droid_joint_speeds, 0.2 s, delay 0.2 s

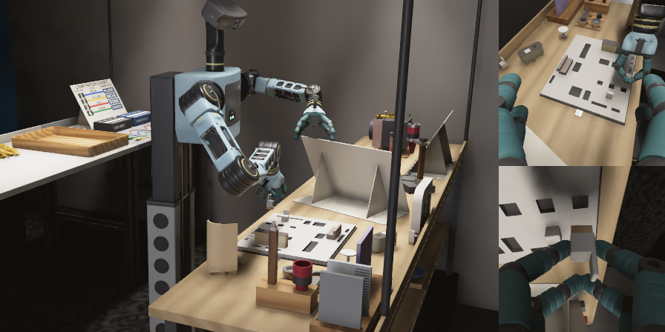R joints 40 32 -85 126 -136 68 102, 252 51 72, -1 47 -89, -97 19 11, 16, tips 19 -15 130, 19 17 130, -19 5 126, -19 -5 126. L joints 108 104 -117 124 -43 61 -166, 364 244 274, 16 -83 -53, -98 -19 0, 112, tips 19 66 131, 19 -66 131, -19 -66 131, -19 66 131. Torso joints 792. Base. Camera 680 -2048 743, -23 94 -25, 97 24 2

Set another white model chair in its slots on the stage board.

[-0.02, -0.03, -0.02, -0.06, -0.03, -0.02, -0.02, 0.99, 0.000, 0.000, 0.000, 0.000, 0.000, 0.000, 0.000, 0.000, 0.000, 0.000, 0.000, 0.000, 0.00, 0.00, 0.00, -0.01, 0.00, 0.00, -0.01, 0.00, 0.000, 0.000, 0.000, 0.000, 0.000, 0.000, 0.000, 0.000, 0.000, 0.000, 0.000, 0.000, 0.000, 0.000, 0.000, 0.00]
